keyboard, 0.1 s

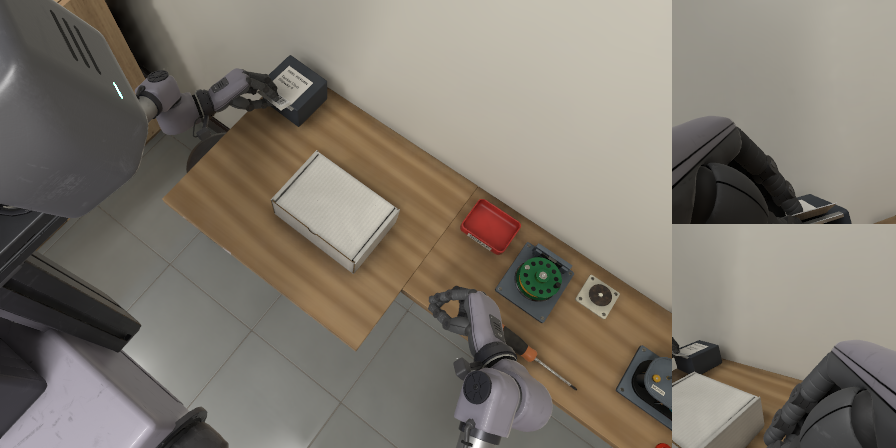R 188 918 206, -58 74 35, 38 -14 91, 0, tips 15 40 124, 21 51 125, 5 49 125, -12 41 60, -27 39 54. L -134 1046 711, 80 59 10, -45 71 -55, 0, tips 15 -42 123, 21 -54 125, 5 -58 125, -11 -40 64, -27 -38 57. Base. Camera 1132, 1 93 36, 100 -1 0

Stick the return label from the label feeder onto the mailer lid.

L> r4 ring 0 0 -1
